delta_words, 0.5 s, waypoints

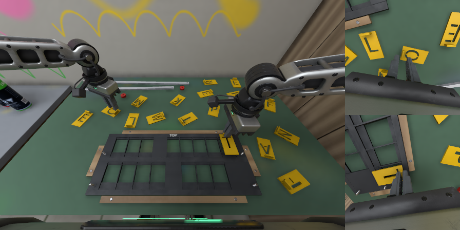R 194 352 216, 0 100 0, 0 0 100, 4. L -251 343 341, 0 100 0, -90 0 43, 18. Base. Head 0 50. Camera 395, 0 76 65, 100 0 0

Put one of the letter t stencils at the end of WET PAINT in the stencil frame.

R down 15 tipnear 3 tipright 4 close 4 L left 1 down 22 tipaway 0 B500500500
